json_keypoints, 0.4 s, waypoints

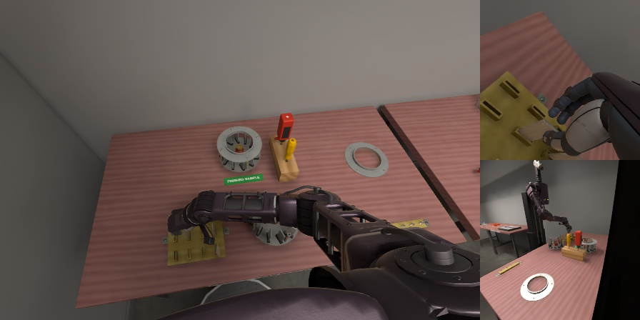R 359 108 88, 11 -1 -99, 9 100 0, 15, tips 13 25 104, 20 53 106, 6 53 105, -9 34 56, -18 33 50. Base. Head -14 56. Camera 119 -18 797, 54 -13 -83, -23 -97 0
{"arm": {"points": [346.6, 108.8, 207.4, 357.8, 90.4, 88.0, 361.0, 125.7, 88.1], "thumb": [12.7, 25.4, 104.5], "index": [20.2, 53.3, 105.8], "middle": [5.6, 53.5, 105.3], "ring": [-8.5, 33.6, 55.6], "little": [-17.6, 33.2, 49.9]}, "base": [0.0, 0.0, 0.000], "head": [-0.236, 0.986]}

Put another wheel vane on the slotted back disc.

{"arm": {"points": [346.1, 109.1, 196.8, 357.9, 93.0, 77.5, 360.6, 123.8, 77.6], "thumb": [12.7, 27.5, 104.1], "index": [19.6, 49.6, 105.3], "middle": [4.6, 51.0, 105.0], "ring": [-8.6, 33.7, 55.0], "little": [-18.2, 33.3, 49.3]}, "base": [0.0, 0.1, 0.000]}
